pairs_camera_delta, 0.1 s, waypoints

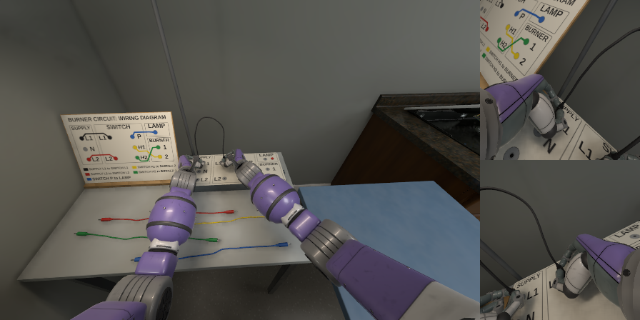R -74 -4 730, -75 12 65, 45 -62 64, 1, tips 18 35 106, 18 57 108, 6 45 62, -10 43 56. L -176 0 729, 44 -11 89, 85 37 -38, 1, tips 18 -35 106, 18 -57 108, 6 -45 62, -10 -43 55. Base. Head -3 44. Camera 570, 0 -72 -69

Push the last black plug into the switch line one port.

R: position x=+1 y=+7 z=+4 rotation rx=-2.5 ry=+3.1 rz=-3.2 grip=-1 thumb thumb_x=+1 thumb_y=+17 thumb_z=-9 index index_x=+4 index_y=-16 index_z=-12 middle middle_x=+0 middle_y=+0 middle_z=+0 ring ring_x=+0 ring_y=-1 ring_z=+0 | L: position x=+1 y=+6 z=+3 rotation rx=-4.1 ry=-1.8 rz=+1.9 grip=-1 thumb thumb_x=+1 thumb_y=-16 thumb_z=-9 index index_x=+4 index_y=+17 index_z=-12 middle middle_x=+0 middle_y=+1 middle_z=+1 ring ring_x=+0 ring_y=+1 ring_z=+1 | base forward=+0 left=+0 turn_left=+0.0 | head pan=+0.9 tilt=-1.0
